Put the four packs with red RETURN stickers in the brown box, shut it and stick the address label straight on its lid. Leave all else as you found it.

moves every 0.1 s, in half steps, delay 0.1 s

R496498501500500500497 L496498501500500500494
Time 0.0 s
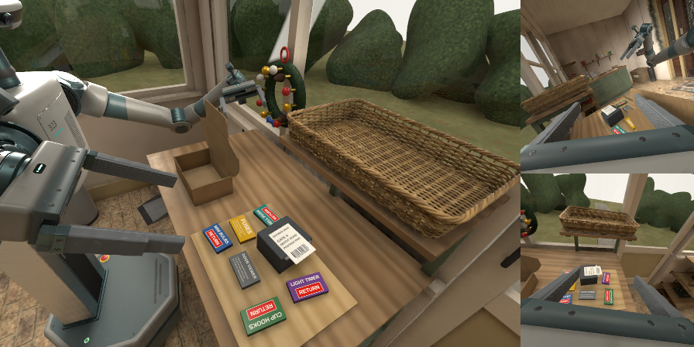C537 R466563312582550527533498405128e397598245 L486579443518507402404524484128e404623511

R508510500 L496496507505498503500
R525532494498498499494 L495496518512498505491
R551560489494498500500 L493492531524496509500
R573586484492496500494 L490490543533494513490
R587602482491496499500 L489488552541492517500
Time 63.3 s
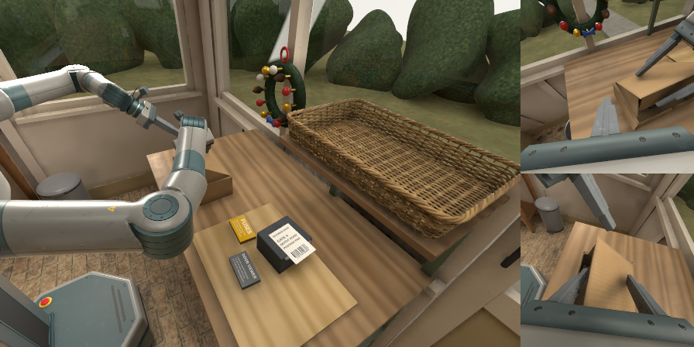C537 R434629447478575562586485549095e452584321 L418620473570569518523502403000e304578513

R487514491487500519503 L530472522493526512500
R487512491486500521500 L516482512496516507500
R489510491486500521506 L508490506
R489510491484500522500
R486510490486500521513
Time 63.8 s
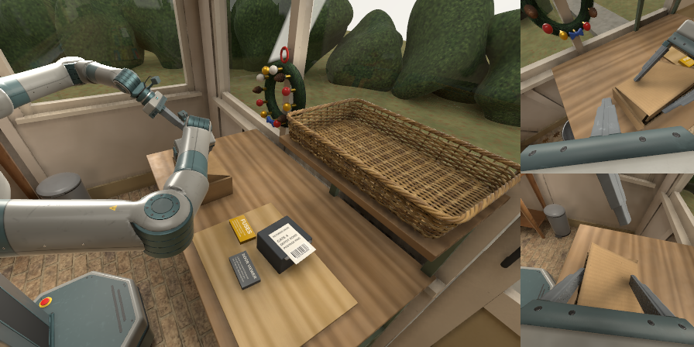C537 R432630446470576558586496550107e452585322 L422616477567574506509500400000e302570513

R481516487
R476522484494500508506
R479530486498500501500
R481532487502500493500
R489530491502500493500
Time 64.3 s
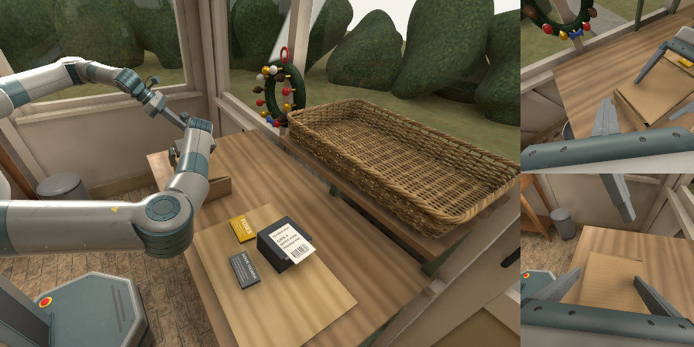C537 R430633445466576556587502550127e452586323 L422616477567574506509500400000e302570513

R491526492501500496500
hold
R494516495496500501500
hold
hold
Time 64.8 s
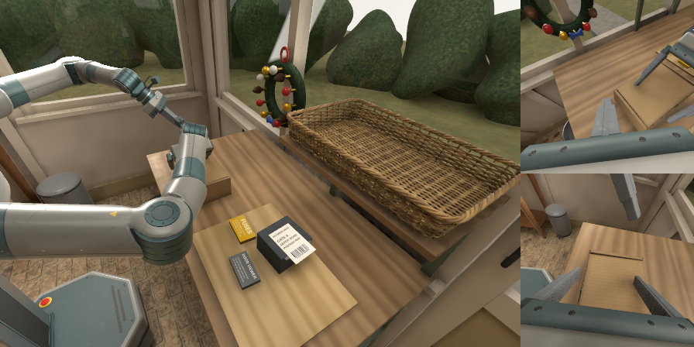C537 R429635444470576558586495550127e452587320 L422616477567574506509500400000e302570513

hold
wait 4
R498476494497500503500
R504444486501500498494
R524422461505500490500
R547420429511498480493 L499496498
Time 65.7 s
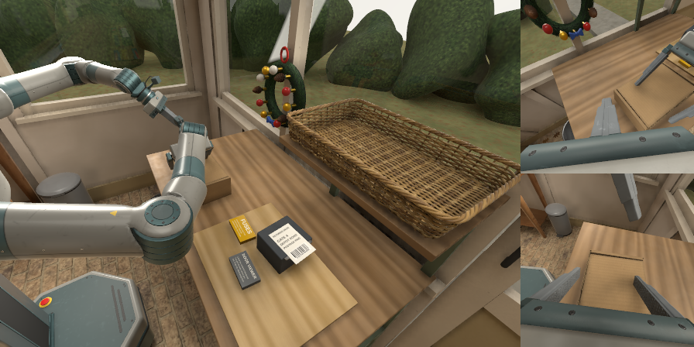C537 R429633444471576558586495550122e452586320 L423617477567574506509500400000e302570513

R566440400510496472500e507466391 L499496496
R578460384513496467493e501474372
R584472378513496467500e493480362
R585478376514496464494
R583482374514494464500
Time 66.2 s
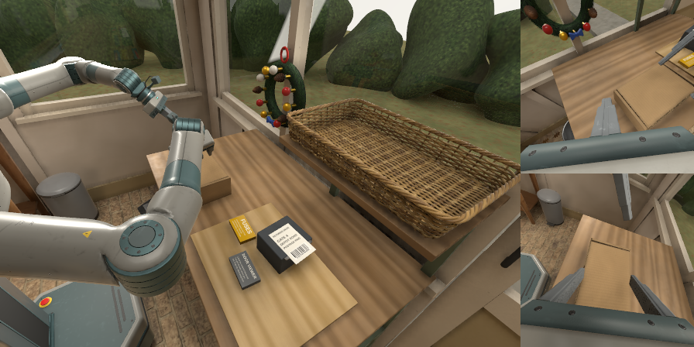C537 R441622427483575563583476550108e453579299 L423616477567574506509500400000e303570513

R582484372514494464493
R582488372514494464500
R582492372514496462493
R580498373516496462500
R579502374515496460493e437504369
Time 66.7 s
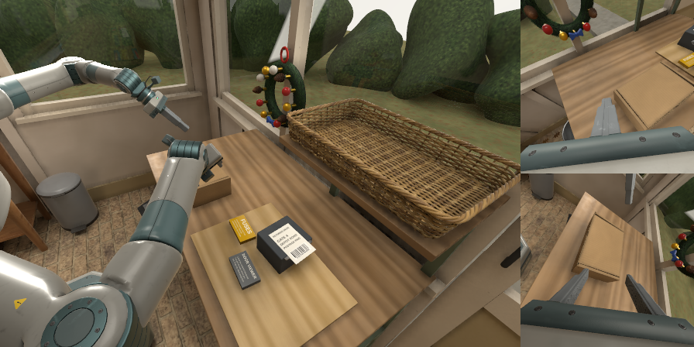C537 R458619402499571570572452550088e447579271 L423616477567574506509500400000e303570513

R578508372515494460500e432500372 Le504504501
R576510372515494460492e428494382
R575516370517494459500
R574518373517496459493
R571522376517496459500
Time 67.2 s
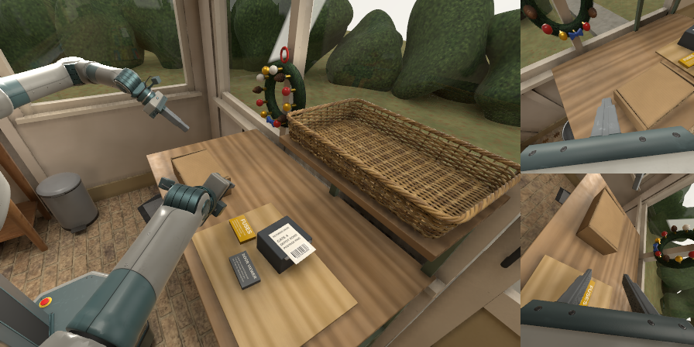C537 R473621378514561578555430546073e433579246 L423616477567574506509500400000e303570513

R568522381515496460492
R563522391514496464500
R558520403513496467500
R553516413512498469493
R544512430509498474500
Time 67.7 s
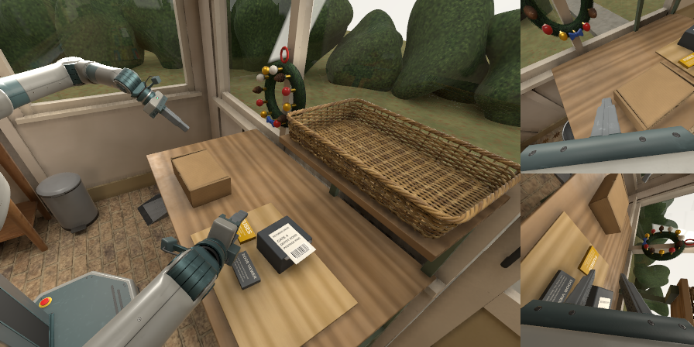C537 R486625355525547584534414538058e420578230 L423616477567574506509500400000e303571513

R531508451505500482500
R520504471504500486500
R513502481
R510500484502498493500
R510500484502498493500
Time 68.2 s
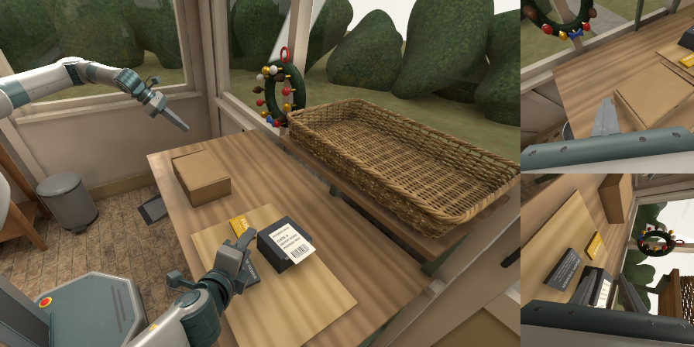C537 R493627345530540587522409535051e416578227 L423616477567574506509500400000e303571513

R509500487
R509500487502500493500
R510502486503500495500e498512501 Le502502501
R510502484503500495500
R510500484503500495500
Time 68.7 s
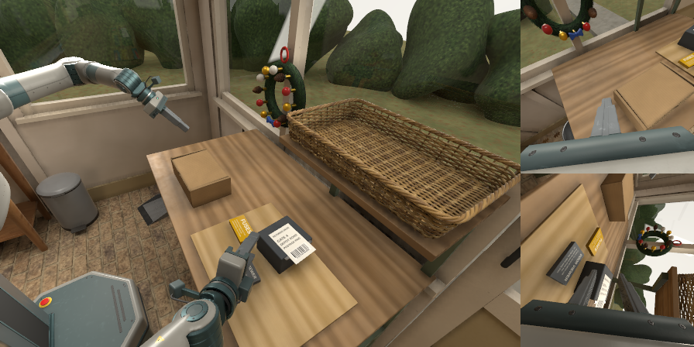C537 R495628342531538587518408534051e416578226 L423616477567574506509500400000e303571513

R509500487502500493500
R509498489502498493500
R507500489502498493500
R509500489
R512502484502500493492
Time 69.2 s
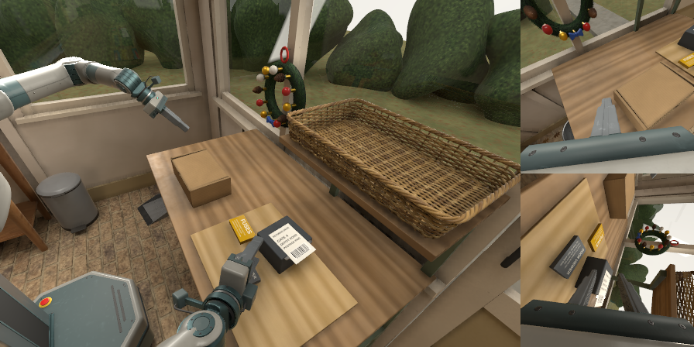C537 R497628340531535588515407532051e415579226 L423616477567574506509500400000e303571513

R519502480503500491500e487562498 Le502502501
R527504473507500488500e483584499
R533506465508498485500e480604502
R542512454509500483500e474624504
R549512441509502481500e468632506
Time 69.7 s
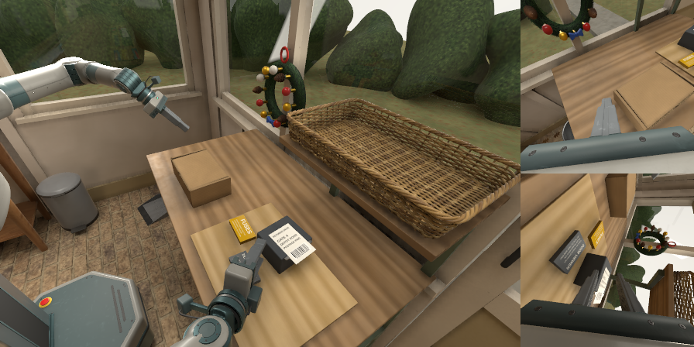C537 R500628339531533589510406532043e415583227 L423616477567574506509500400000e303571513

R555514433509502481493e469638514
R566510436510502478500e478652538
R577504449511500476500e495664573
R582504460511498474496e511676612
R580504474509498476500e526666640
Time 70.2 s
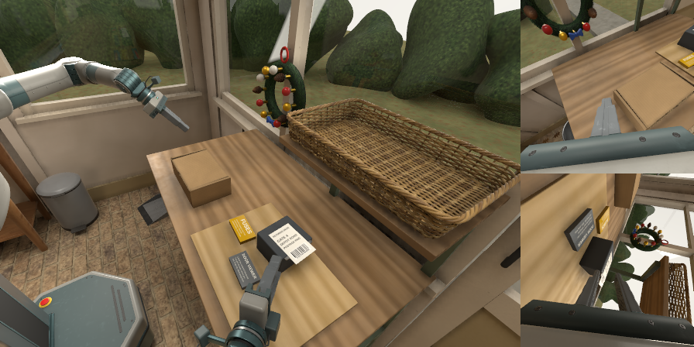C537 R513630328535522591495403525032e411616235 L423616477567574506509500400000e303571513

R574502484507500481500e540650672
R555502496505500488500e540610659
R534502500e530566612
hold
hold
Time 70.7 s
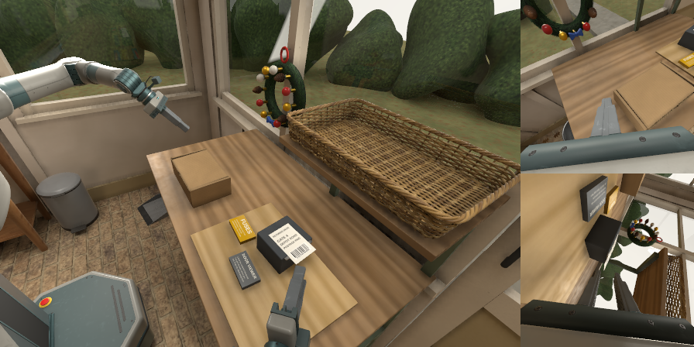C537 R524632325535514592485403521032e416636258 L423616477567574506509500400000e303571513

hold
hold
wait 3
R497494503
hold
hold
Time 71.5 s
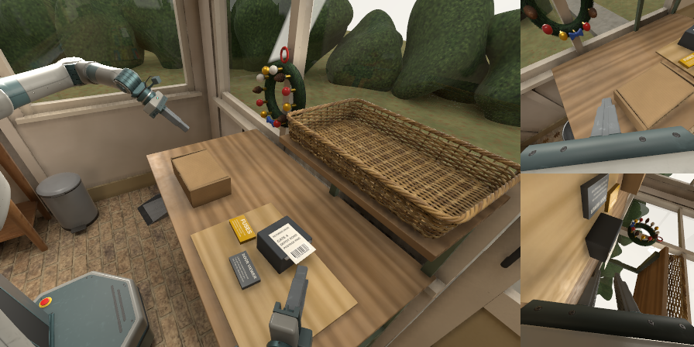C537 R525632325536514592485403521032e417637260 L423616477567574506509500400000e303571513

hold
R497496505
R499498523501500498500
R501502544
R504506560
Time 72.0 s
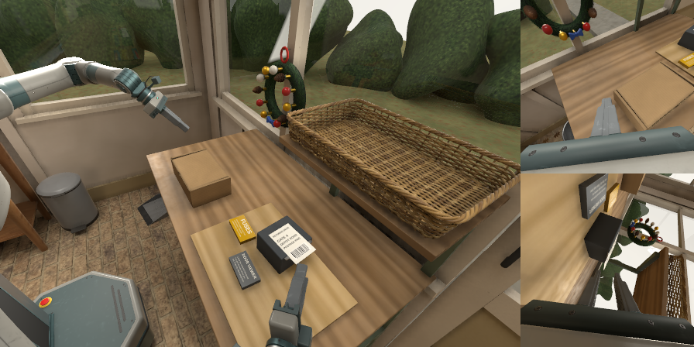C537 R525631327536514592485403521032e417637261 L423616477567574506509500400000e303571513

R503506564
R502508562
R501506552
R501504537
hold
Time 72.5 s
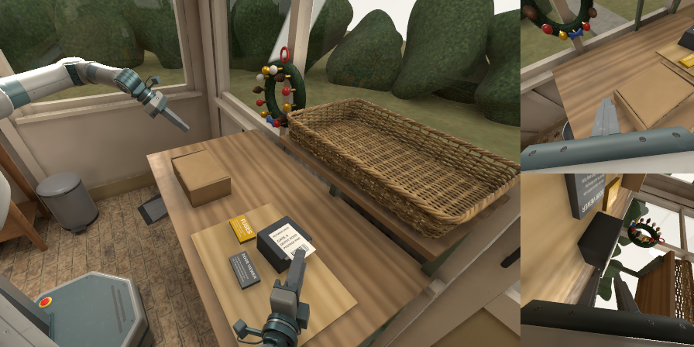C537 R526633338536514592484403520032e419640267 L423616477567574506509500400000e303571513

hold
R497498503
hold
R496498501500500500468
hold
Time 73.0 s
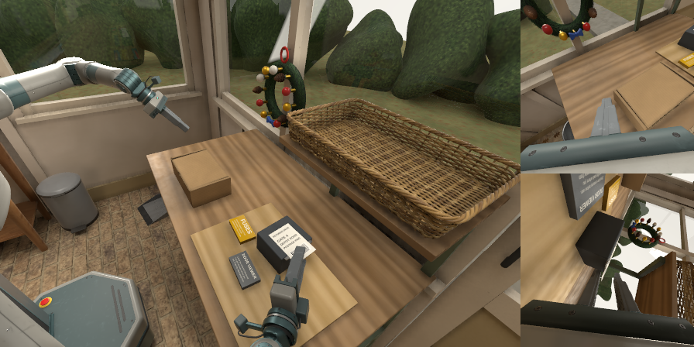C537 R526634340536514592484403520031e419640268 L423616477567574506509500400000e303571513

hold
hold
hold
hold
hold
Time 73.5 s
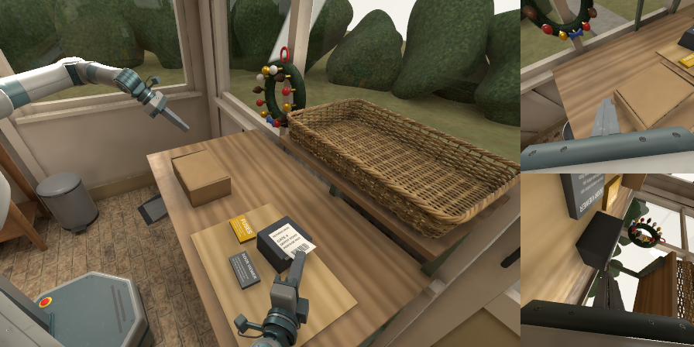C537 R527634340536514592484403520000e419640268 L423616477567574506509500400000e303571513

hold
R503478495
R507460488
R511440482
R511434480
R495434497
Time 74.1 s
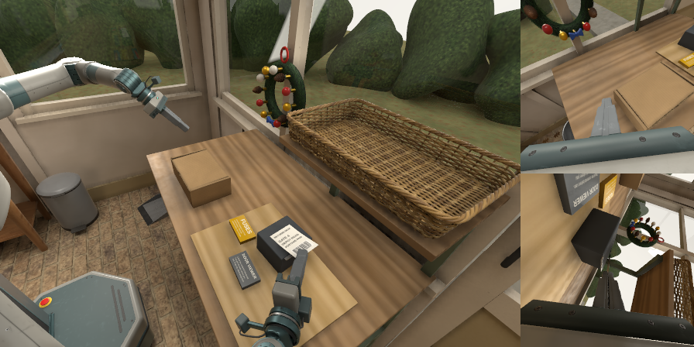C537 R528630339536514592484403520000e421638267 L423616477567574506509500400000e303571513

R473438521498502501500
R444456555
R420472579500504500500e462536491
R403486599e453548498
R396492605e453550504
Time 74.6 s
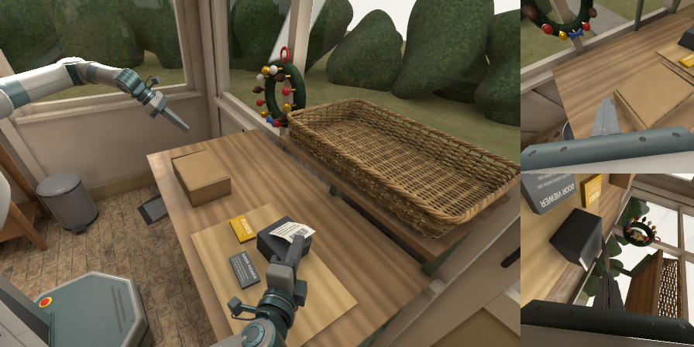C537 R522620344537515592485404522000e419637263 L423616477567574506509500400000e303571513

R393494608501502498500e458544507
R393496608e464540511
R393494608502502499500e467538516
R393496608502502499500e473540527
R393494608e476542539
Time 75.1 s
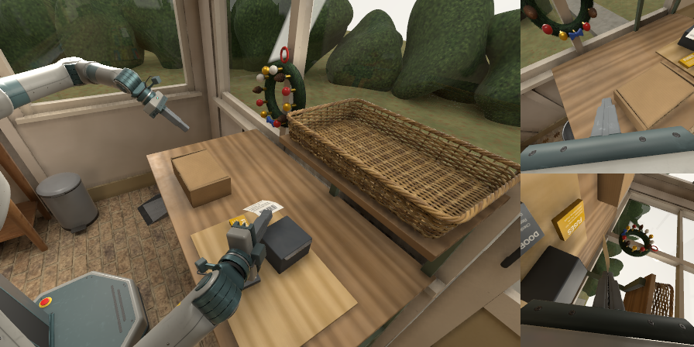C537 R503619365539515591485404522000e410646264 L423616477567574506509500400000e303571513

R393496608500502500500e476546553
R393494608500502500500e477550568
R395494607e473554583
R395494607502502499500
R395494607
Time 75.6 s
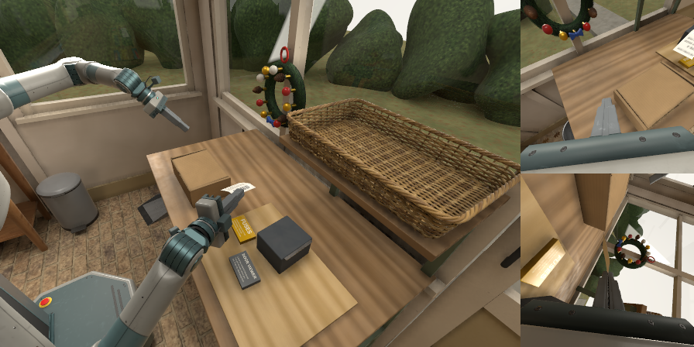C537 R480619388541514590486404522000e404657277 L423616477567574506509500400000e303571513

R395496607500502500500
R395494607500502500500
R395494607500502500500e450550630
R395494607500504500500e441546635 L501500496
R394496605500504500500e435540635 L509506476
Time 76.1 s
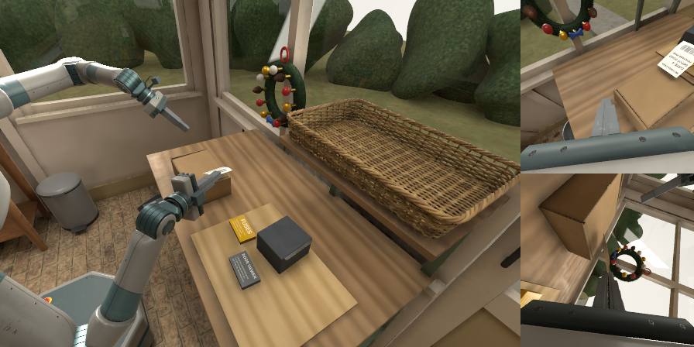C537 R460619409542514589486403522000e395668300 L423616477567574506509500400000e303571513

R399498602500504500500e430532626 L520514450
R417516584 L533524423
R439534560 L544530403
R465548529 L548534396501498502500
R485550507e471508494 L550534391e607522459
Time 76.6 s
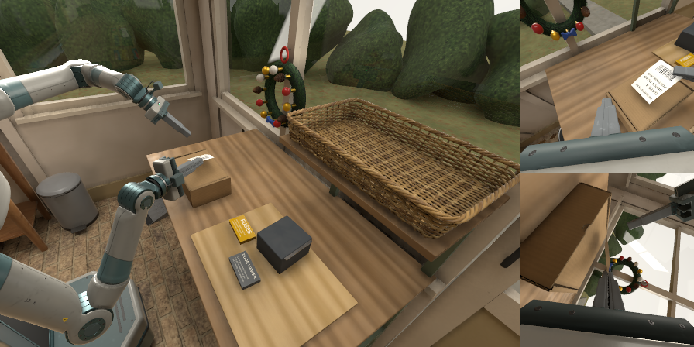C537 R445620426544514589486404523000e384672317 L427620468567574506509500400000e311573511

R500550492e474512470 L546532396e600520457
R504544486e481508466 L540528411500498500500e586518459
R505532488e487504472 L525518438
Re493502485
L504502486
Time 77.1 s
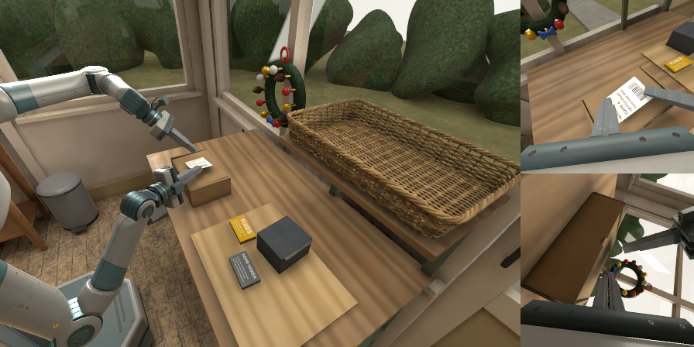C537 R444630426544514589486404523000e378675312 L435626449566575507511500401000e329576503

hold
hold
hold
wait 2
R499500496
hold
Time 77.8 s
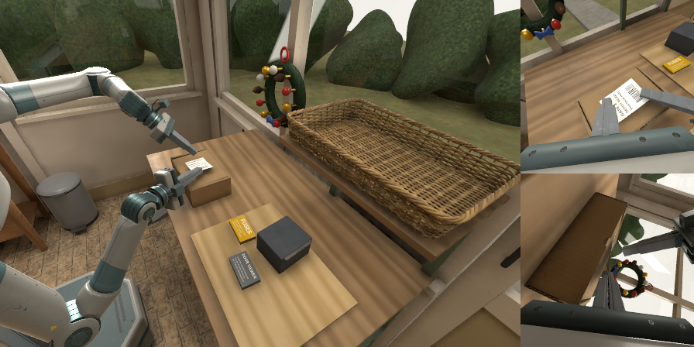C537 R444631426544514589486403522000e378675312 L436627448566574507511500401000e331577502

hold
hold
hold
L502514493
L505530488
L504542486
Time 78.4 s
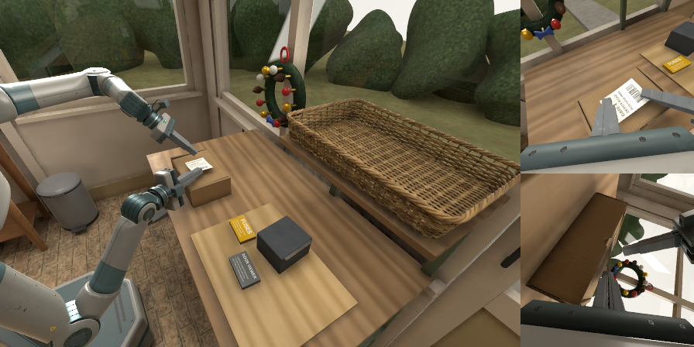C537 R444631426544514589486403522000e378675311 L436627448566574507511500401000e331577502

L503540489
L501534491
L498528494
L499518496
hold
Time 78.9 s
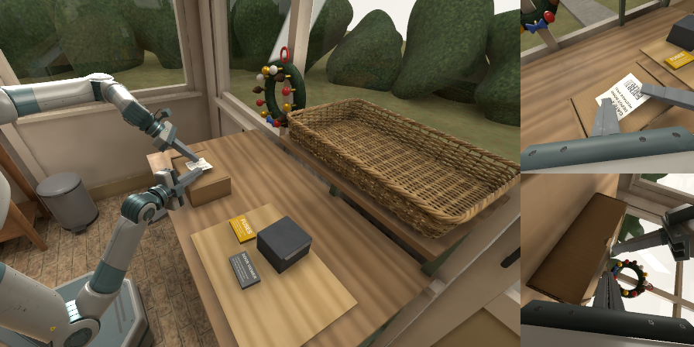C537 R444631426544514589486404522000e378675311 L437634446567574507511500401000e332582501

hold
hold
R499498498500500500510 L498514499
R501498496
R509498483
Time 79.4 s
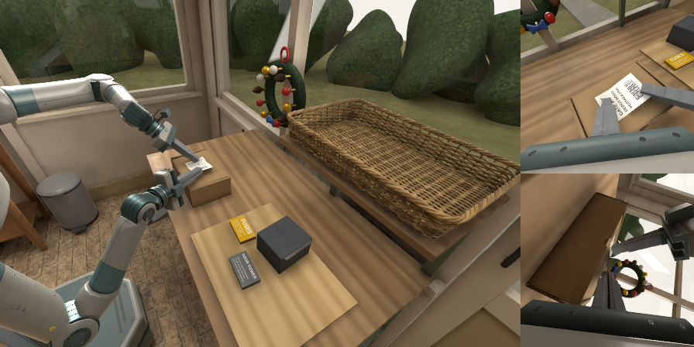C537 R444631426544514589486404522010e377675311 L437634446567574507511500401000e332583501

R517494468500500500506
R527484444
R528474429500500500521
R535456416
R544444403498500501527 L498512501
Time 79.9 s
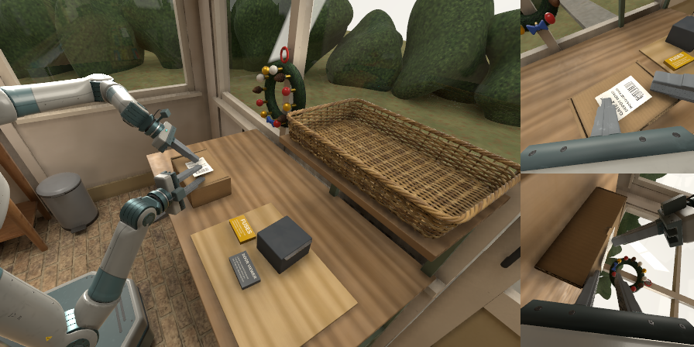C537 R447628418544514589486403522037e381674305 L437634446568573507511500401000e332583501

R550424395500500500500 L499498498
R555420393500500500517 L504484493e515480493
R550424403 L516478470e536478481
R543432420 L529478449
R525454446 L528492448
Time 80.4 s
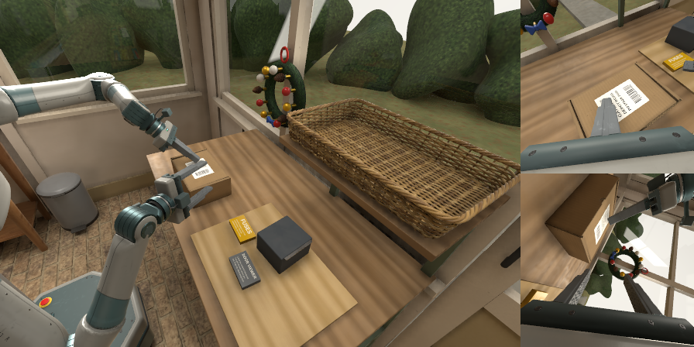C537 R457615399544514589487403522080e395666288 L439633444566574507511500401000e334581500

R514474471 L520510463
L509522483
L502528493
hold
hold
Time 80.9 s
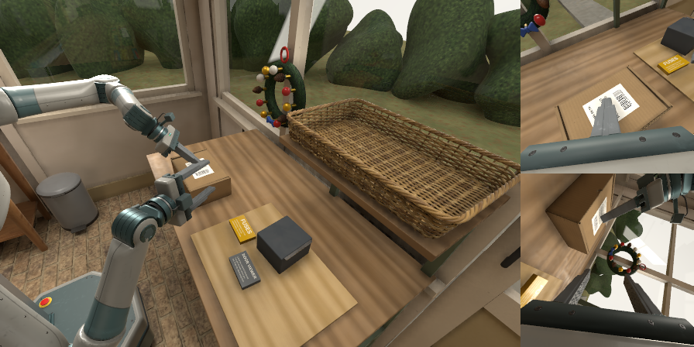C537 R460611394544514589486403522080e400662282 L442634438567574507511500401000e340582496

hold
L497512497
L499498496
L503484489
L517478468e532482480
L530478447e548486466
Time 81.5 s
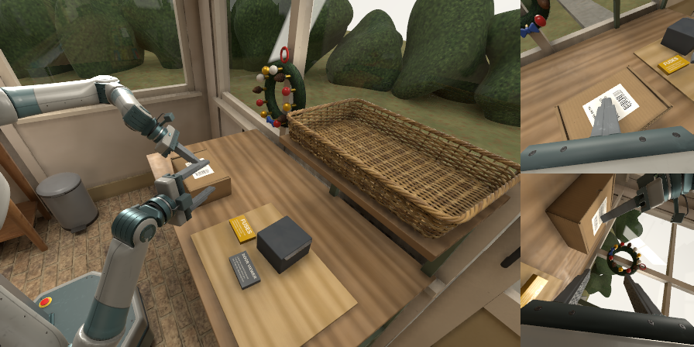C537 R460611394544514589486403522080e400662282 L443634437566574507511500401000e342582495

L528492448e548494465
L518510463
L509522483
L502526493
R496498501 L499520498
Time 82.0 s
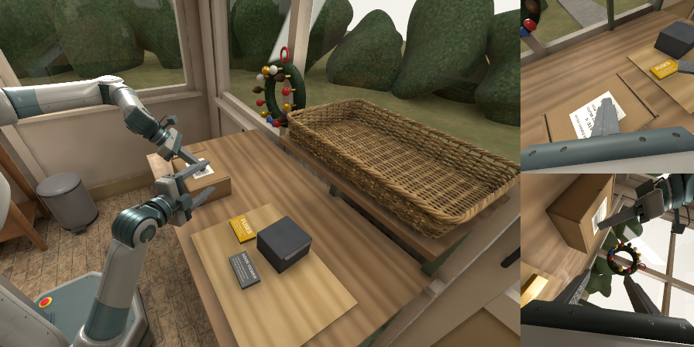C537 R460611393544514589486403522080e400662282 L447633430566575507511500401000e348582490

hold
L498514499500500500500
hold
hold
hold
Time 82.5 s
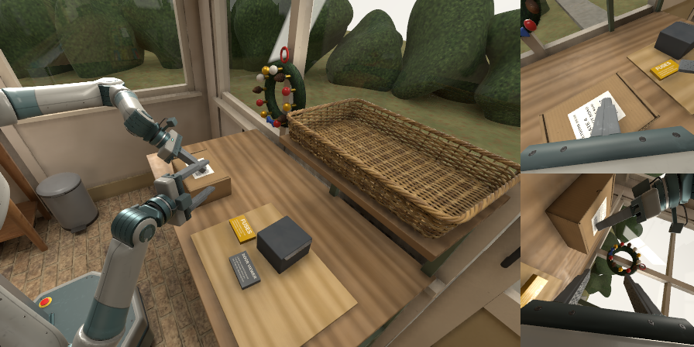C537 R460611394544514589486403522080e400662282 L447634430568573508511500401000e348583490

L496490501499500502510
L491464505499500502524
L470436524
L442412543500500500522e447442545
L416412559e422442559
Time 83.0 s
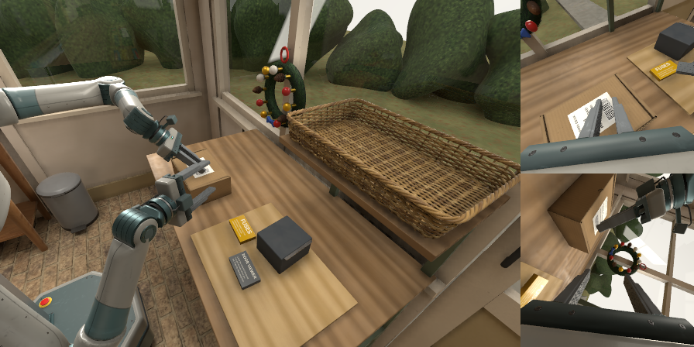C537 R460611393544514589487403522080e400662282 L447631430567574507511500401024e347581491

Re499502509 L403418572500500500521e405444565
L397426575e394454564
L399432575498500501513e388454559
L410438567e394464551
L425448554e413470537
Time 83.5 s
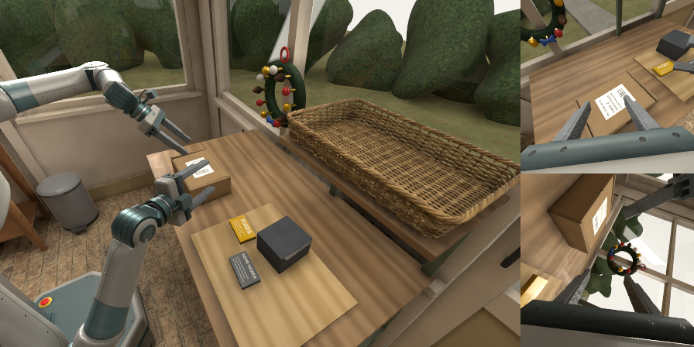C537 R460611394544514589486403522080e399662283 L429615443567574507511500401080e330570503

L448464537501500502500
hold
hold
hold
hold
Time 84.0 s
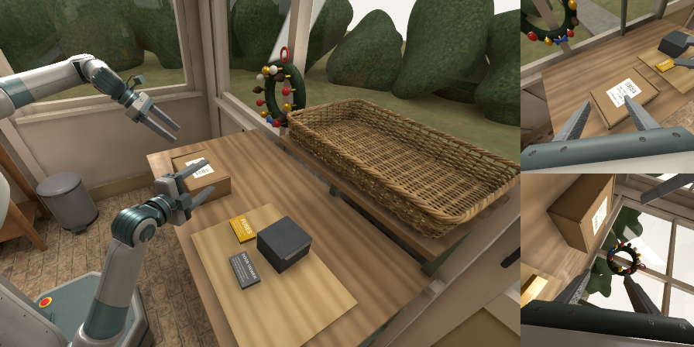C537 R460611394544514589486403522080e399662283 L420609451567574507511500401080e318566508

hold
hold
hold
hold
hold
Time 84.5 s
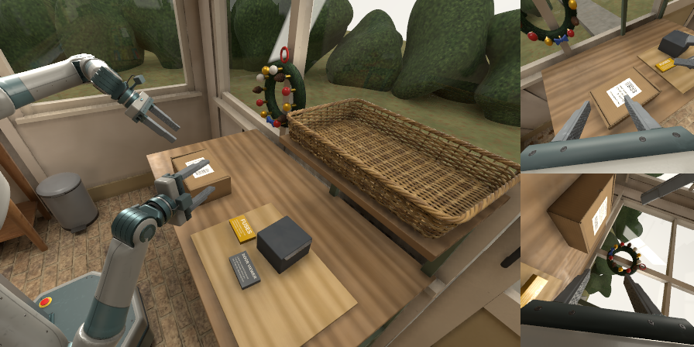C537 R460611394544514589486403522080e399662283 L419609451566574507511500401080e318566508

hold
hold
